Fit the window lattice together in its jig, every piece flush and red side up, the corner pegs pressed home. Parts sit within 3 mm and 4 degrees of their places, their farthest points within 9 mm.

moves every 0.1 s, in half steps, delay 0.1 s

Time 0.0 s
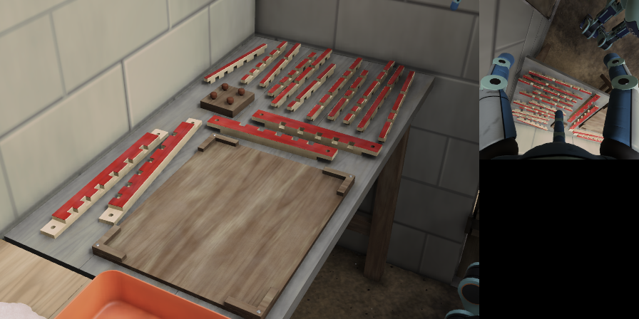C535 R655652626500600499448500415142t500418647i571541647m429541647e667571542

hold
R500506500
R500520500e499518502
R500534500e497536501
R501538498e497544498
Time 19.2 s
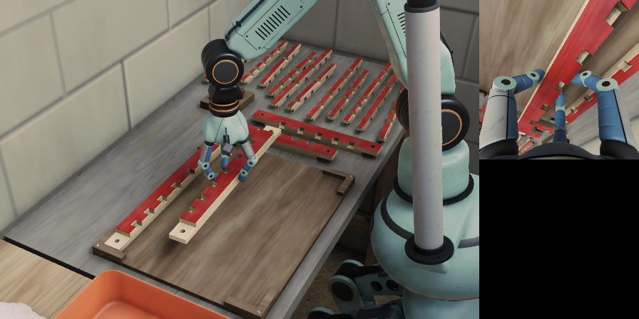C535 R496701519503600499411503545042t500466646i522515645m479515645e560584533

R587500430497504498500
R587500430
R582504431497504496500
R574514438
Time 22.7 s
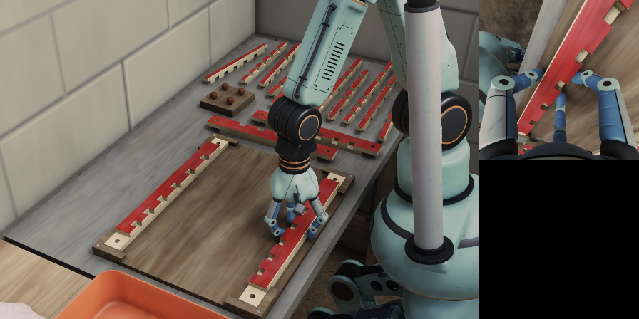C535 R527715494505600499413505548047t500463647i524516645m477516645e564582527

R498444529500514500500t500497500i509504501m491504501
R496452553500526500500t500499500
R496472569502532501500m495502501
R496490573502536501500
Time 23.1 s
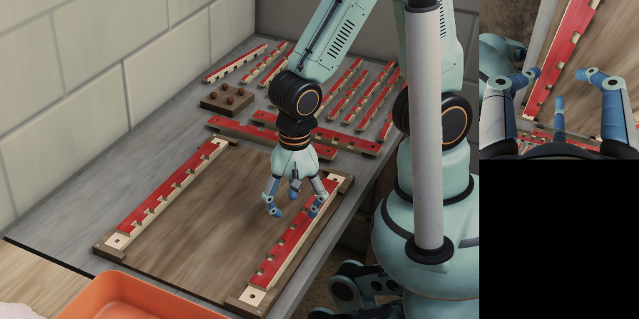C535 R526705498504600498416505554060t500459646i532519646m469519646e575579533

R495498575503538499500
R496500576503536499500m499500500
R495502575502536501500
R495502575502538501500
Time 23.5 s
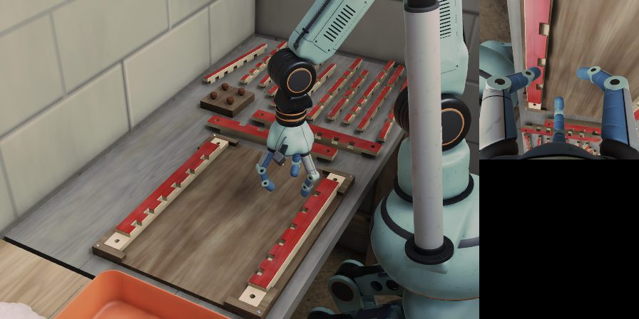C535 R526703516504600497436504577065t500459646i535521646m465520646e582578536

R495500575502538501500
R495500575504536500500
R496500573504536500500
R496500576502538501500
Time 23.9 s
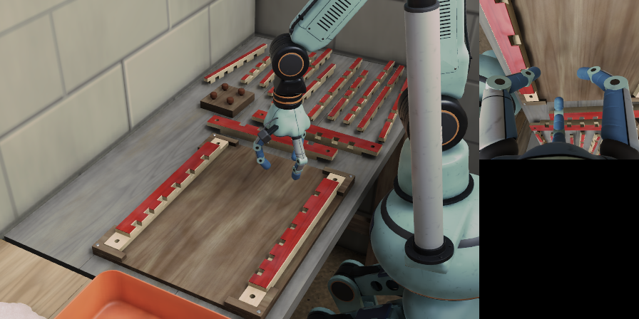C535 R525703532502600497460504592065t500459646i535521646m465520646e584577536

R496500576502538501500
R495500575504538500500
R495500575504536500500
R495500575503536499500
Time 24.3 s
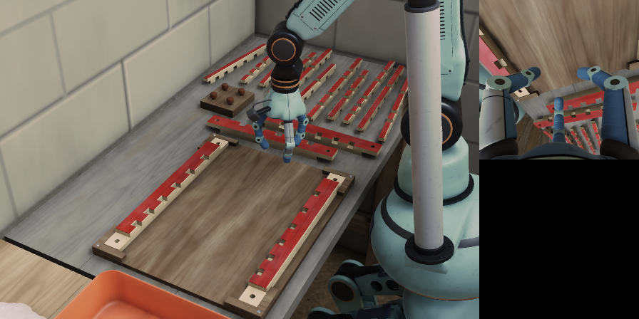C535 R524703549501600498488503599066t500459646i535521646m465520646e582578535

R496502573503538499500
R495500575503538499500
R495500575503538499500
R496502573503536499500
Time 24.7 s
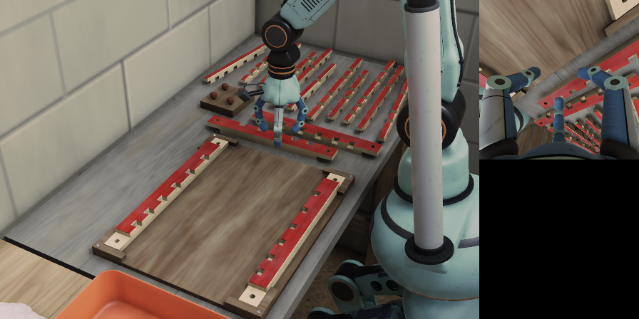C535 R523703565501600498516502599066t500459646i535521646m465520646e578579537

R497510571503536499500
R497518567503534499500
R497530546502524501500
R497538521502514501500
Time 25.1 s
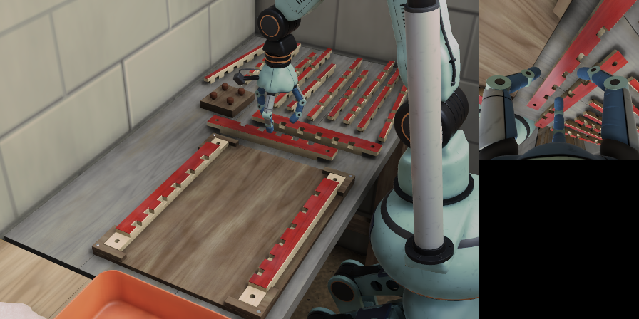C535 R523705580501600499542501591066t500459646i535521646m465520646e571581543

R500530504
R500516500
R500508500
R500504500
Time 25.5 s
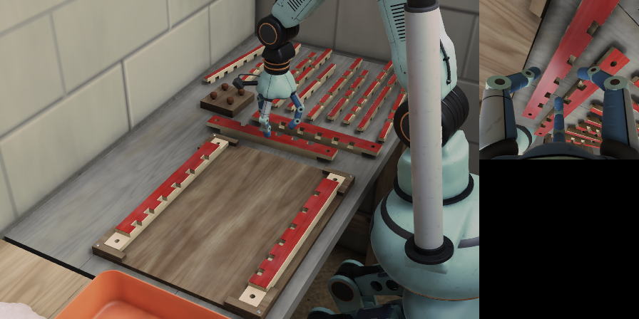C535 R522711583501600499548500588066t500459646i535521646m465520646e567583547

hold
hold
R500512500
R500524500
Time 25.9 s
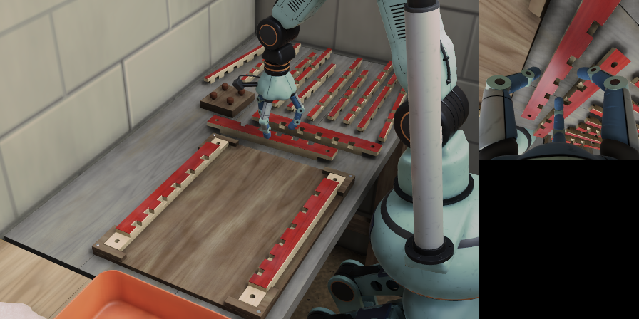C535 R522712583501600499548500588066t500459646i535521646m465520646e567583547

R498530499
R498528499
R500522500
R502516501
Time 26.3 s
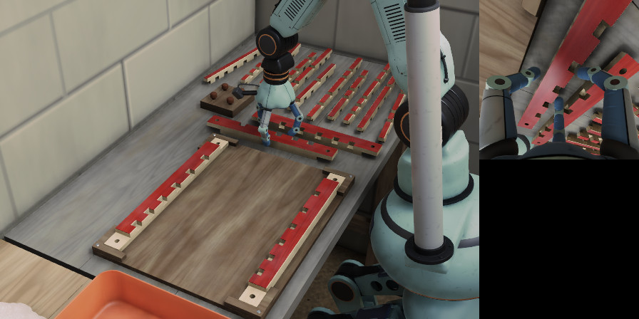C535 R522718583501600499548500588066t500459646i535521646m465520646e563585550

R500510500
hold
hold
hold
Rt500511500i490494500m510494500
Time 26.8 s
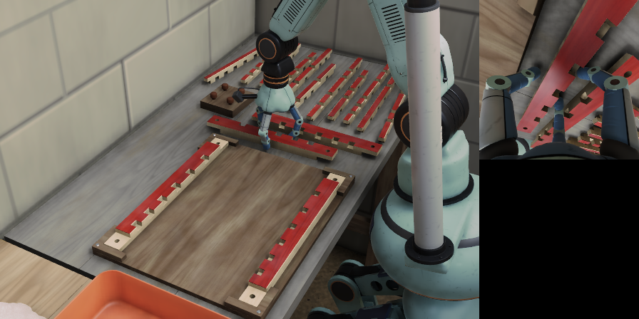C535 R522719583501600499548500588066t500459646i535521646m465520646e562586551

hold
Rt500511500i491494500m509495500
Rt500501499i498498499m503498499
Rt500506498i494495497m507495497
Rt500510496i489492495m512492495
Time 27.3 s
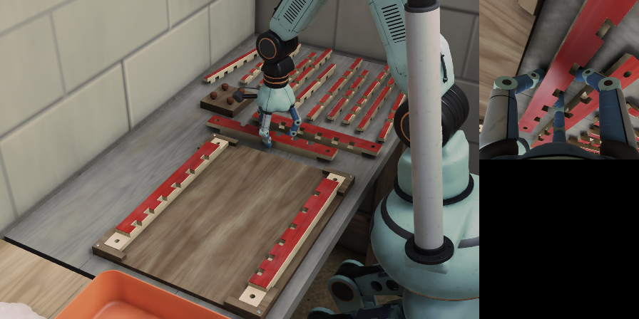C535 R522719583501600499548500588050t500466647i528517647m472517647e562586551

Rm510493496
Rt500513496i490492496m509492496
Rt500513496i492492497
Rm507491497
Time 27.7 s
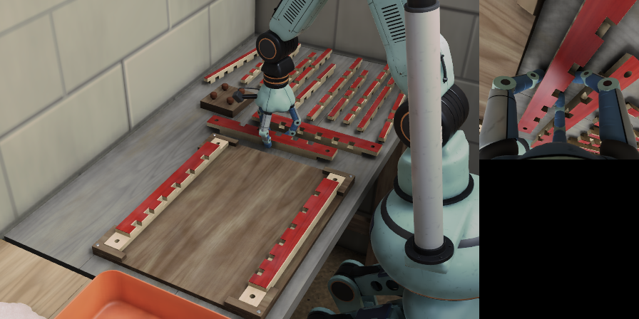C535 R522719583501600499548500588044t500466646i523515645m476516645e561586551

Ri493492497
R500484500
R500456500t500512497i491493496m510493496
R498432492
R492416477
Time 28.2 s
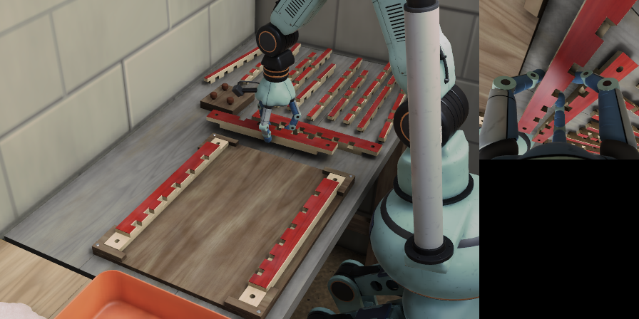C535 R522713583501600499548500588043t500466646i523515645m477516645e564585549

R481428453
R469456425499502502500
R461484405i493493497m507491496
R456496398497500501500
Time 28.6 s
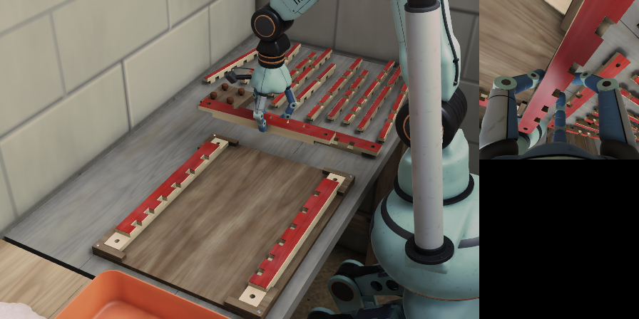C535 R517701571500600500548500588042t500467646i522515644m478516645e573580540

R456500398
R456502398
R457502396
R457500396496502503500
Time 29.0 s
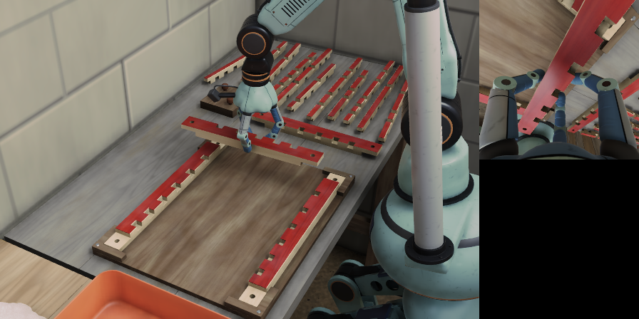C535 R507701549500600500548500588042t500466647i521515644m478515645e572580538

R457500396i494492497m506491497
R457500396
R457502396497500501500
R457502396
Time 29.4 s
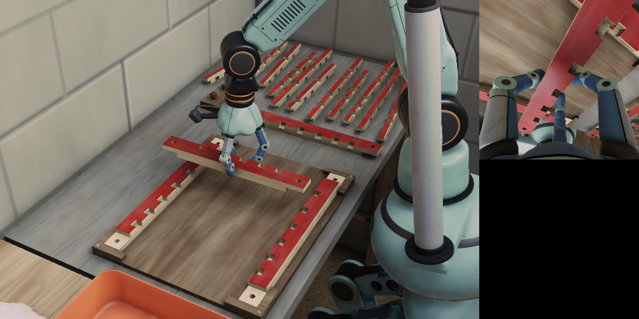C535 R498700527500600499549501587042t500466647i521515644m478515645e566582535

R458500399496500503500i493493497m508493497
R456500398
R456502398
R457502396497500501500
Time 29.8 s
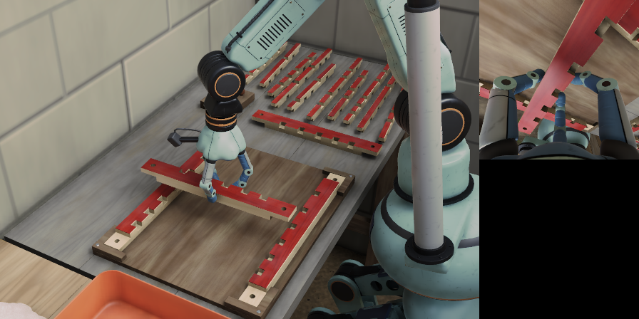C535 R489701505499600499549502587042t500466647i521515644m479515645e557585530

R458500399
R458500399497500501500
R461502402
R464506409497502501500
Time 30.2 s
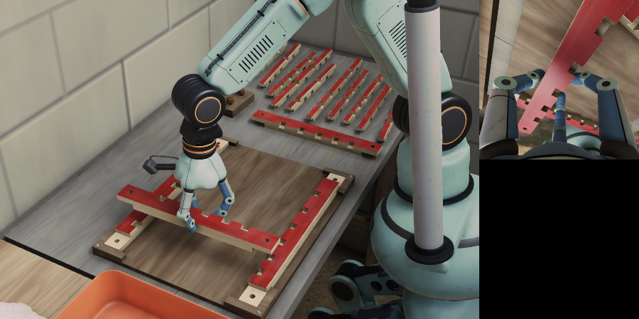C535 R479701483499600498549502587041t500466647i521515644m479515645e547591520

R469514428
R482526458497500501500
R490530481
R497520494
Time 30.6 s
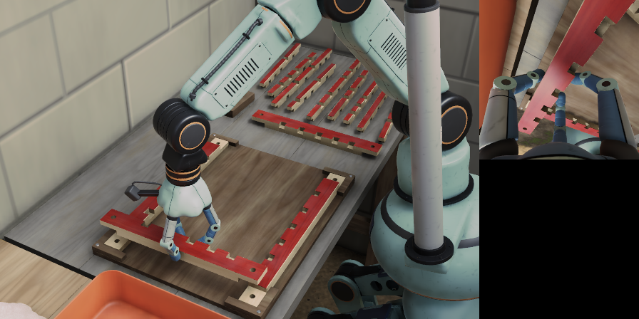C535 R474705470499600497549503587041t500466647i521515644m479515645e539597511

R500510500499500502500
R502506501
Rm506492497
hold
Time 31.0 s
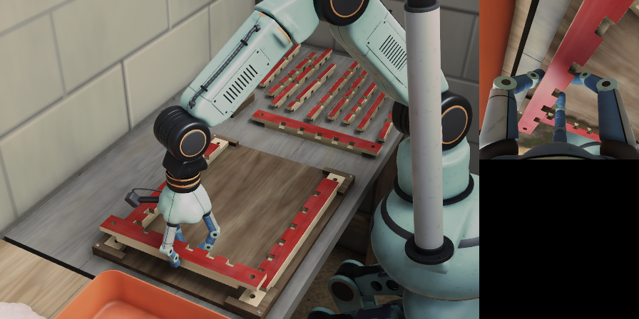C535 R474707469498600497549504587041t500466647i521515644m479515645e538599511

hold
R500502500
R501506503
R501510503
R501510503499500502500
R501510503
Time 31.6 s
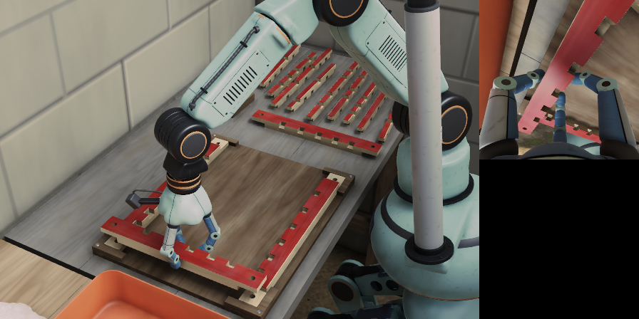C535 R474709470498600497549504587041t500466647i521515644m479515645e537599510

R501510503
R500510500
R500510500
R500510500
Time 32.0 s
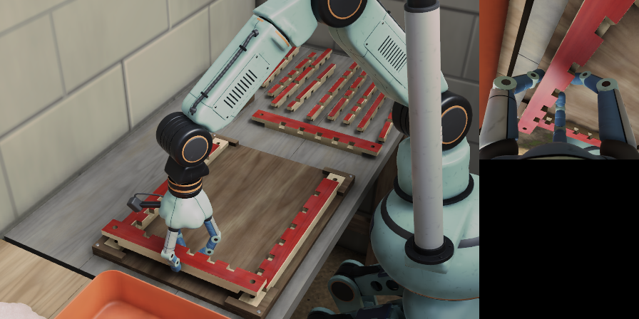C535 R474711470498600496549504587041t500466647i521515644m479515645e537599510

R500510500
R500510500
R500512500
R500512500
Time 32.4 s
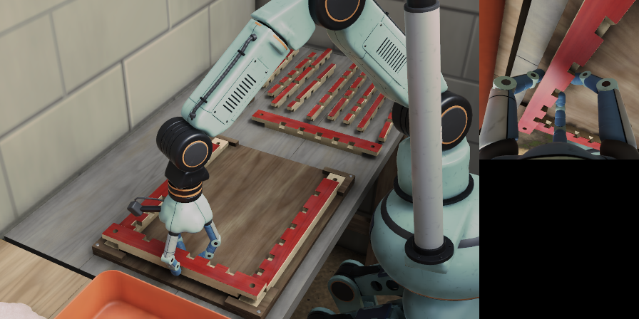C535 R474713470497600496549505587041t500466647i521515644m479515645e536600510

R500510500m506491496
R500510500
R500510500
R500510500
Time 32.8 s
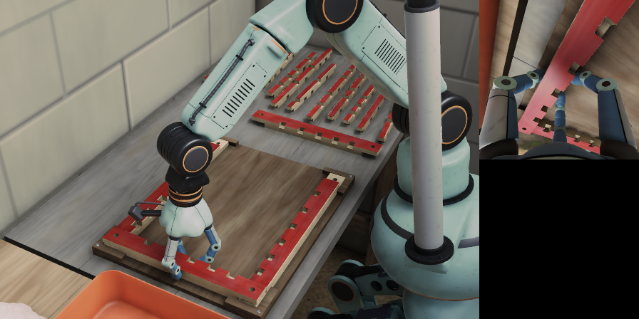C535 R474716470497600496549505587041t500466647i521515644m479515645e535601509

R500504500500502500500
hold
hold
R500502500t500508498i496495498m504494498
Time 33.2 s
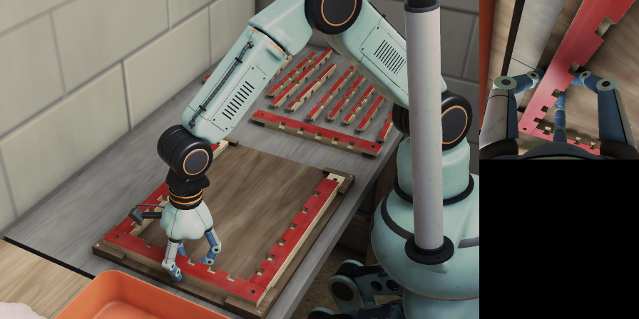C535 R474717470497600496550505587041t500466647i521515644m479515644e534602509

Rt500502500i499499500m501499500
Rt500498500i501501500m499501500
Rt500497500i503502500m497502500
Rt500494499i508504500m492504500
Ri511504501m489504501
Rt500499500i509502502m491502502
Rm493501502
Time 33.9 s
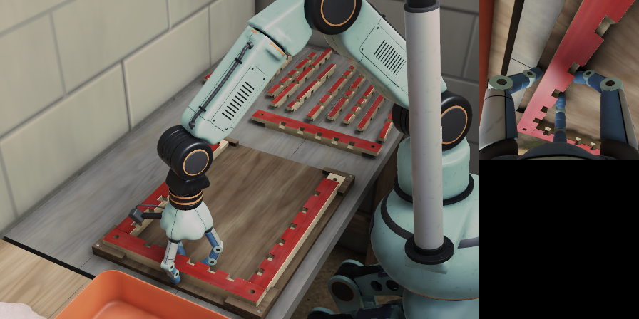C535 R474717470497600496550505586055t500460646i527519645m473519645e534602509

R500500500i504500501m494501502
R500496500i504501501m494501502
R500486500m494501501
R502462501i501500500m497501500
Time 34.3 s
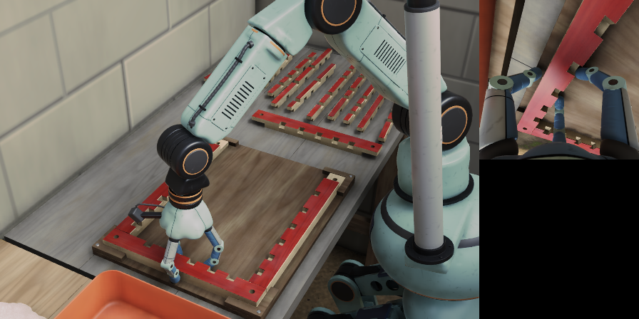C535 R474717470498600496550504587062t500461647i533519646m466519647e534602509

R506442510t500498500i501501500
R522440535m501501500
R538450563
R551472581m501500500
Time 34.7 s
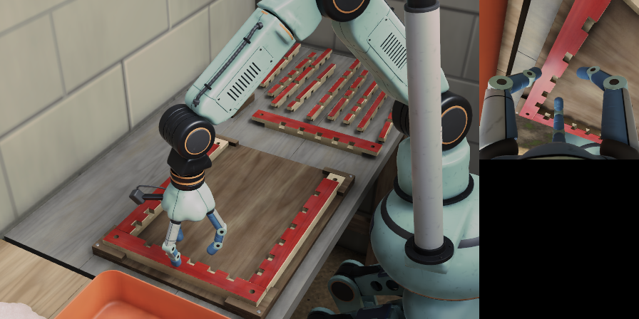C535 R475708472497600496550505587065t500460647i535520647m464520647e540596513

R555492590501500498500
R557500594
R558502597503500499500
R559500595
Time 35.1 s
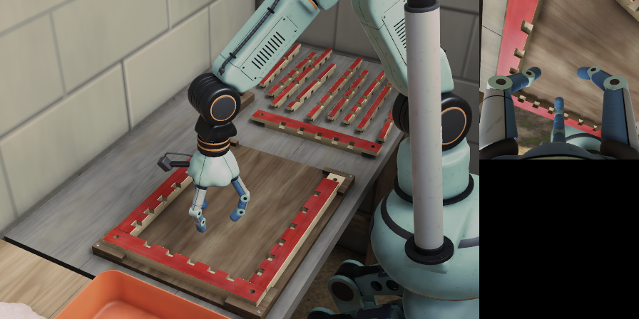C535 R488703492497600496550505586066t500459647i535520647m464521647e552587524

R559500595504500497500
R557500594
R556500596
R556500596
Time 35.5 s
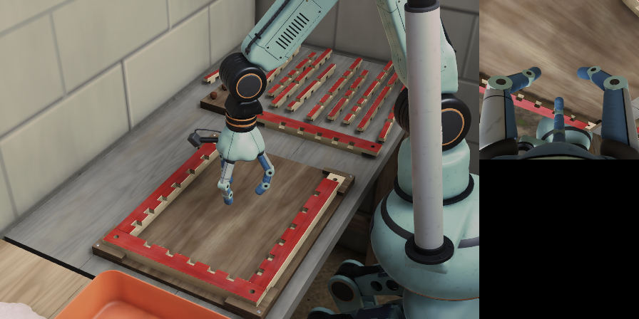C535 R501703512498600497550504586066t500459647i535520647m464521647e564582532

R557500594
R557500594504500497500
R558502597
R558502597
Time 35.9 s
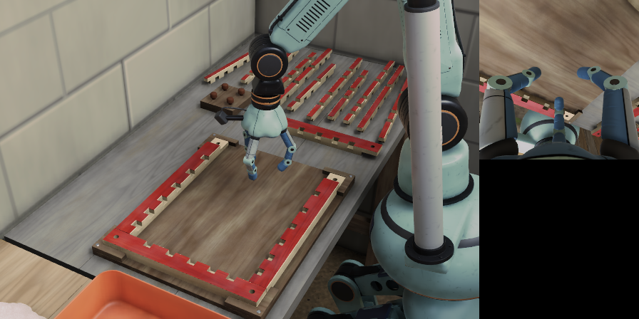C535 R514703533498600497550503586066t500459647i535520647m464521647e577579536

R558500597
R556500596504500497500
R557500598
R558500597
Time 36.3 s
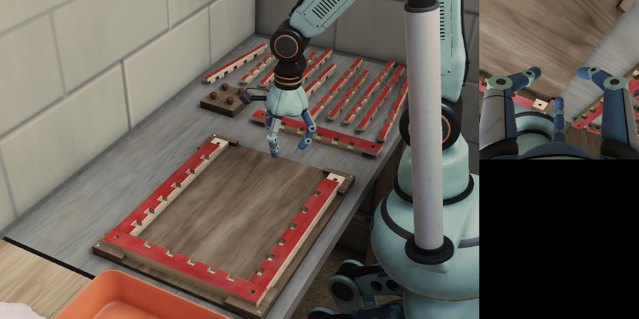C535 R525703551499600497550503586066t500459647i535520647m464521647e584577534

R557500598504500497500
R556500596
R555502595
R553510589
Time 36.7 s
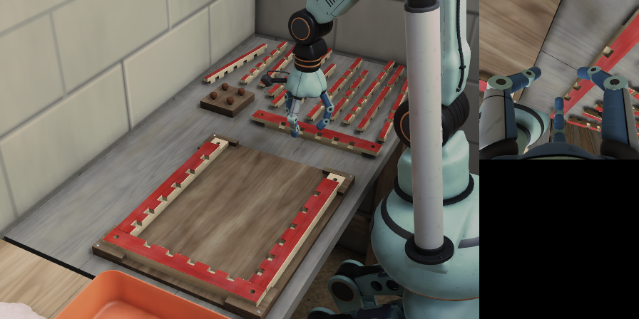C535 R538703571499600498550502586066t500459647i535520647m464521647e584577533

R543520575504500497500
R526534547
R511538522
R502528508
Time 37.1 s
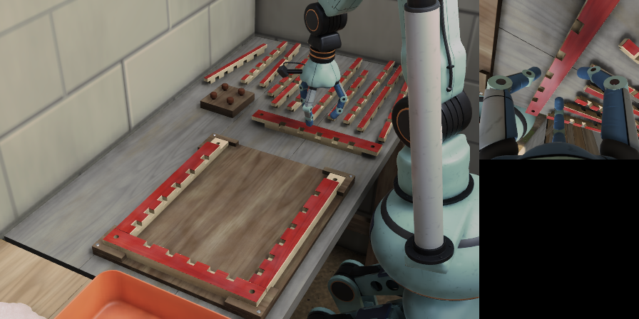C535 R548706588500600499551501586066t500459647i535520647m464521647e578579539

R499514502
R498508499
R500504500
hold
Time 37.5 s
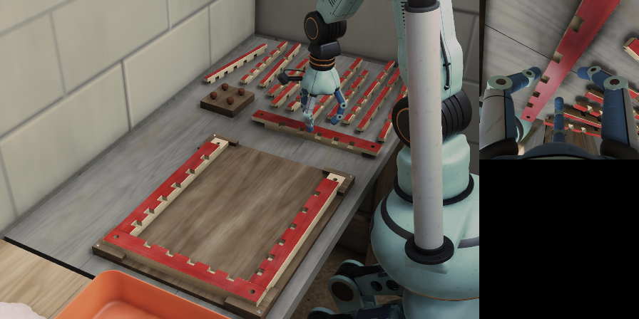C535 R549711589500600499550500586066t500459647i535520647m464521647e576580543

hold
R500512500
R498522499
R497526501
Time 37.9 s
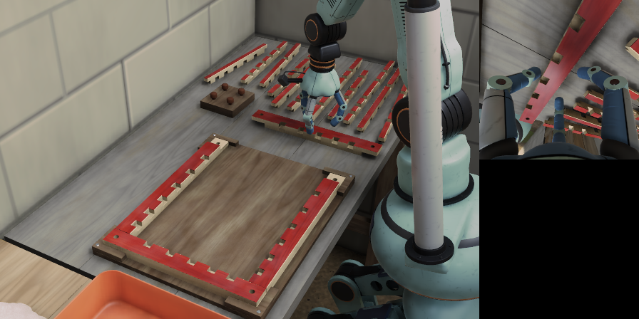C535 R549713589500600500550500586066t500459647i535520647m464521647e575580544

R500526500
R500522500
R500516500
R500508500
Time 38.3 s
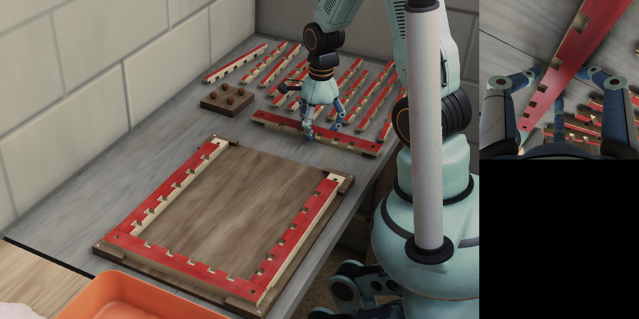C535 R549718589500600499550500586066t500459647i535520647m464521647e572582548

hold
hold
Rt500506500i495497500m505497500
Rt500512500i490494500m511494500
Rt500512500i490494500m511494500
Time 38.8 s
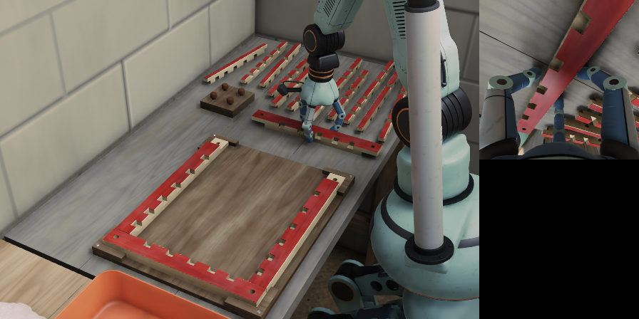C535 R549719589500600500550500586064t500460647i534520647m465520647e572582549

Rt500503499i496497499m505497499
Rt500505498i493495497m507495497
Rt500510496i488492495m511492495
Rm509492495
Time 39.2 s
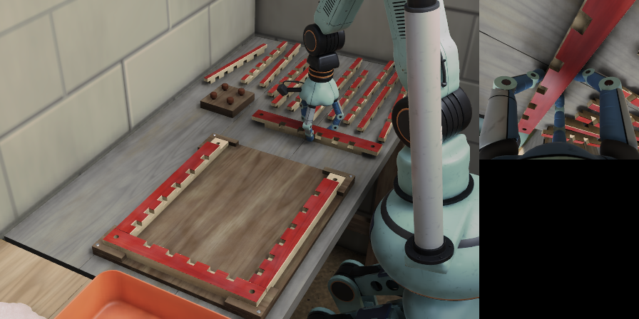C535 R549719589500600500550500586049t500466647i528517646m473517647e572582549

Rt500514496i490492496m510491496
Ri493492497
Ri494491497m508491497
Rt500513496m507491497
R500496500
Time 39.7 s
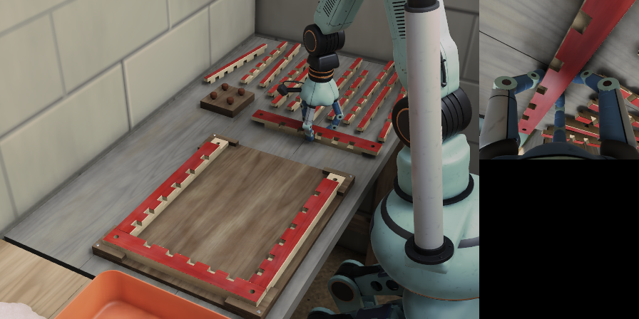C535 R549719589500600500550500586044t500467647i523516645m476516645e572582549

R500476500
R499452497i494490497m506489497
R495432493498500499500
R486424483
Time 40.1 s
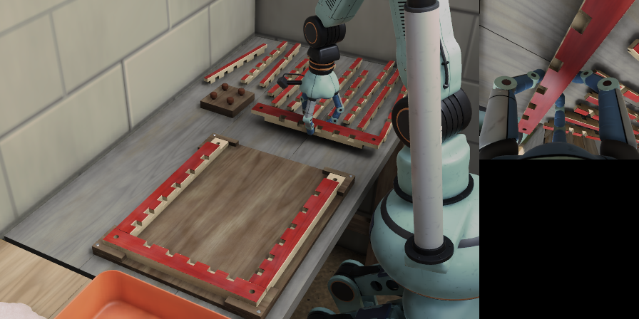C535 R549712589500600500550500586044t500467647i524515645m476515646e574581545

R469438462497500501500
R451464440i490493496m511493495
R441484430497500501500
R439496425496498503500
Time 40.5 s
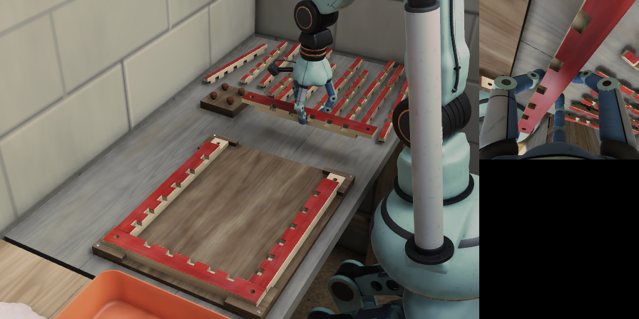C535 R541701579500600499550501586043t500467647i523516645m477516645e582578534

R437500424m507493497
R439502425496500503500
R444506432496500503500i493491496m506492497
R450512442
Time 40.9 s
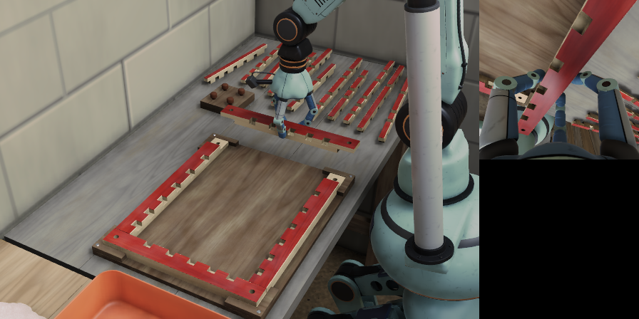C535 R529701565500600498550502587042t500467647i521516645m479516645e583577534

R467522461
R484530480
R494526494
R498516499
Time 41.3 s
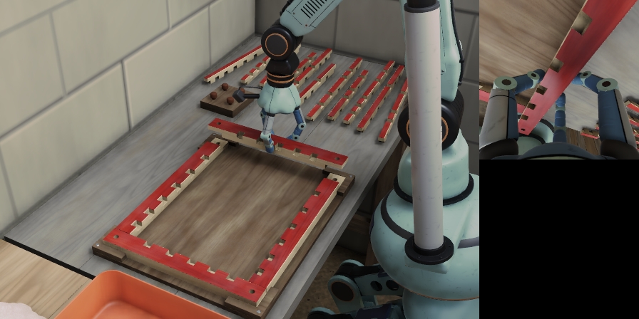C535 R522705557499600497550503587042t500467647i521516645m479515645e578579537

R500508500i494490497m506491497
R500504500499500502500
hold
hold
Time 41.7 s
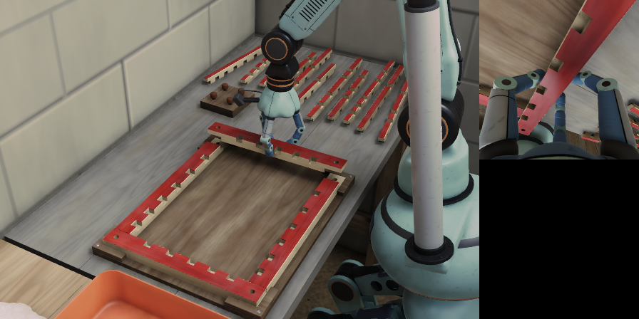C535 R521708557498600496550504587042t500467647i522515645m479515645e576579538

hold
R500502500i494490496m505491497
R500506500500498500500
R502510501502498501500
R502510501
R500510500
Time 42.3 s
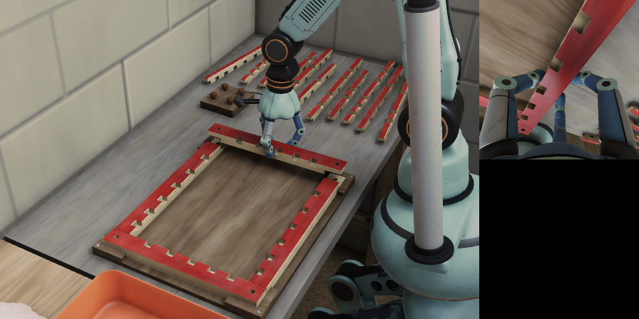C535 R522709557498600497549504587042t500466647i522515645m478515645e575579538

R500510500
R500510500i495490497m504491498
R500510500
R500512500
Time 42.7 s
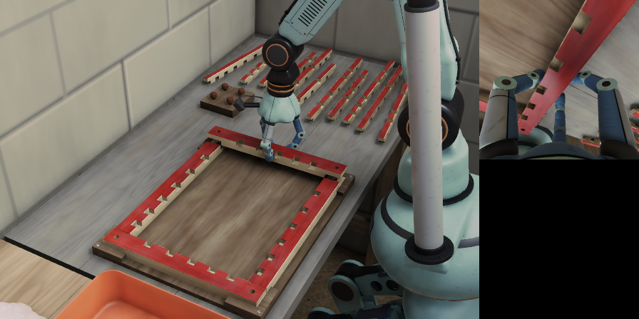C535 R522711557498600497549504587042t500466647i522515645m478515645e573580539

R500512500
R500510500
R500510500
R500510500
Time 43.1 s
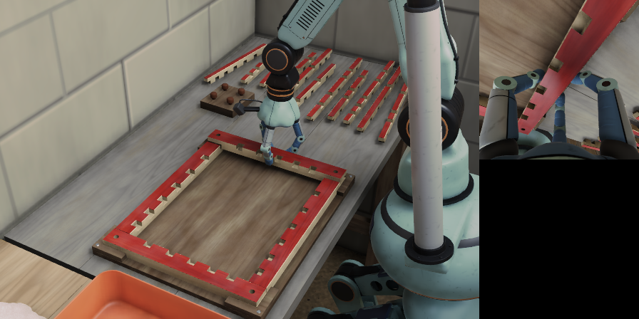C535 R522714557498600497549504587042t500466647i522515645m478515645e571581540

R500510500
R500512500
R500510500
hold
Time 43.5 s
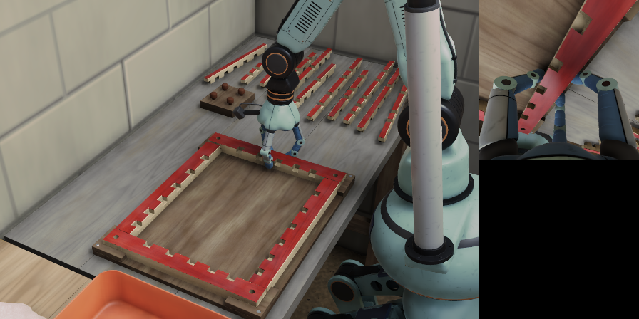C535 R522716557498600497549504587042t500466647i522515645m478515645e569581541

hold
R500500500t500507498i497495499m502495499
R501498503t500501500i499500500m501500500
R501496503t500498500i502501500m498501500
R500488500t500496500i504502500m496502500
